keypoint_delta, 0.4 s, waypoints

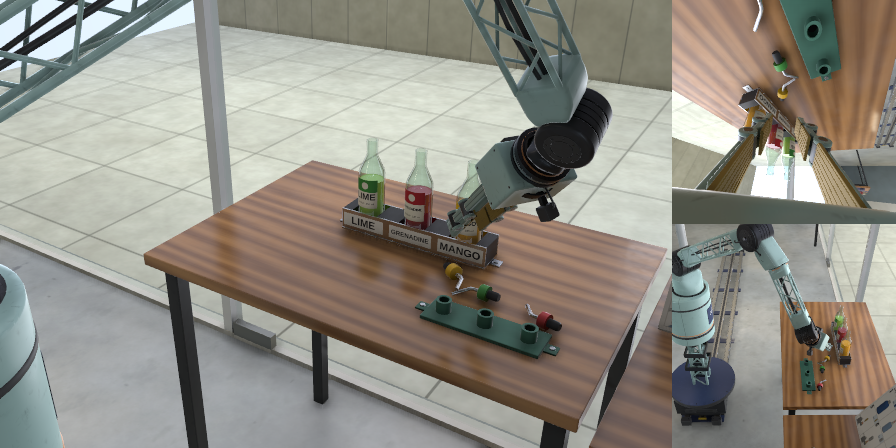R 238 590 1156, -26 74 62, -92 0 -38, 46. Base. Camera 747, 0 46 89, 100 1 0

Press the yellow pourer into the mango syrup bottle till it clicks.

R515573498493490510494490508 B500500500
